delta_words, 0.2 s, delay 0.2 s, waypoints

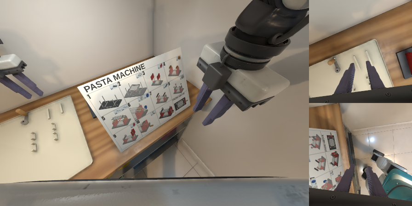R 136 259 158, 0 100 0, 33 0 -94, 37. L -546 363 328, 1 100 0, 93 -1 37, 35. Base. Camera 489, 0 80 61, 100 0 0

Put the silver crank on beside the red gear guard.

R right 0 ccw 1 L left 90 down 12 near 31 ccw 4 B500500500
